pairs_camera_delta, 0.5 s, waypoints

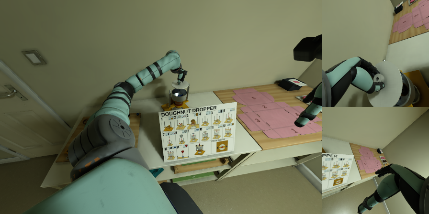R 306 6 224, 5 72 69, 79 -45 42, 81, tips 13 -10 103, 18 89 104, 3 90 105. L 129 -164 710, 4 71 70, -55 60 -58, 20, tips 13 -22 104, 17 -55 105, 4 -56 105. Base. Head 52 41. Camera 654, -4 -72 -69

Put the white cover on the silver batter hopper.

R: position x=+0 y=+0 z=+0 | L: position x=+1 y=+18 z=+17 rotation rx=+0.1 ry=+0.0 rz=+0.0 grip=-15 thumb thumb_x=+1 thumb_y=-12 thumb_z=-3 index index_x=+0 index_y=+7 index_z=-2 middle middle_x=+0 middle_y=+5 middle_z=-2 | base forward=+0 left=+0 turn_left=+0.0
